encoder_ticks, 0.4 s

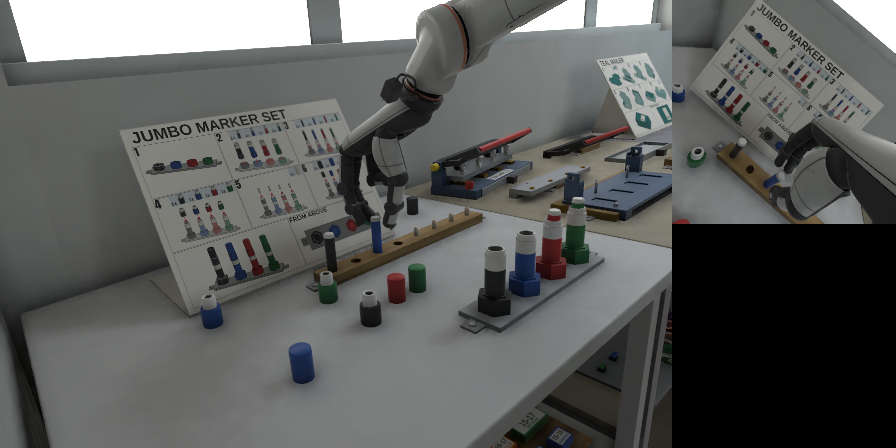R joints -16 16 94 -5 39 -18, 694 209 935, 0 0 -100, 94 34 0, 31, tips 21 40 177, 34 93 178, 9 92 178, -14 57 94, -30 55 84. Torso joints 376. Base. Camera 60 553 1167, 87 -37 -32, -42 -90 -10
1871,2226,3116,1989,2490,1847,31,21,40,177,34,93,178,9,92,178,-14,57,94,-30,55,84,376,0,0,2048

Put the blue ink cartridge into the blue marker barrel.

1872,2227,3118,1991,2486,1847,21,21,46,177,34,88,178,9,87,178,-14,57,93,-30,55,85,376,0,0,2048
